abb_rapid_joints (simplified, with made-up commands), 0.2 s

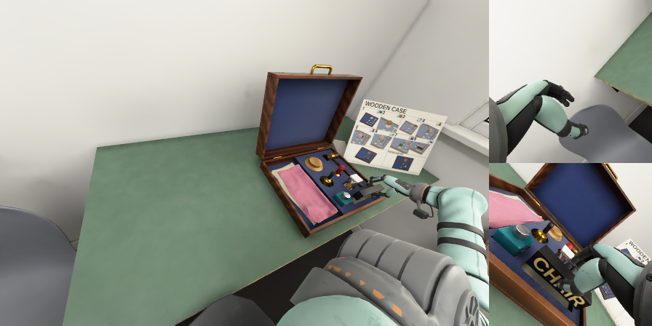R joints -32 34 80 86 122 -87 -27, 105 -715 77, 29 -8 -96, 92 -26 30, 19, tips 14 23 104, 17 54 105, 4 54 105. L joints 40 63 16 131 105 -112 61, 482 283 262, 25 -9 -97, -91 33 -26, 49, tips 12 -8 105, 18 -70 105, 3 -70 105. Torso joints 153. Base. Head -41 35. Camera 186 -58 506, 46 -53 -71, -63 -76 16
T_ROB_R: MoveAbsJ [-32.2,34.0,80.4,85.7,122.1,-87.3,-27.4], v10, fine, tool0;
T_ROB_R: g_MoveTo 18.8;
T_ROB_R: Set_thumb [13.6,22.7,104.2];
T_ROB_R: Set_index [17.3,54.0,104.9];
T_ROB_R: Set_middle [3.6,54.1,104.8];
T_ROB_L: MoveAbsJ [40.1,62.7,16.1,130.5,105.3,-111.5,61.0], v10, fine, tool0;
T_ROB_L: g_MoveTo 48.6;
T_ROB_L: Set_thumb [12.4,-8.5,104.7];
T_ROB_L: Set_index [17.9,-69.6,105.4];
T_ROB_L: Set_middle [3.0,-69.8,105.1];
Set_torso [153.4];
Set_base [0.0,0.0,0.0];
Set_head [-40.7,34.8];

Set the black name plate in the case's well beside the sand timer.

T_ROB_R: MoveAbsJ [-32.4,34.3,80.0,85.7,122.0,-87.6,-27.5], v10, fine, tool0;
T_ROB_R: g_MoveTo 3.9;
T_ROB_R: Set_thumb [15.4,47.6,94.3];
T_ROB_R: Set_index [17.3,37.9,98.8];
T_ROB_R: Set_middle [3.4,46.3,101.5];
T_ROB_L: g_MoveTo 48.3;
T_ROB_L: Set_thumb [12.6,-7.7,104.7];
T_ROB_L: Set_index [17.9,-69.8,105.4];
T_ROB_L: Set_middle [3.1,-70.0,105.1];
Set_base [0.1,0.0,0.0];
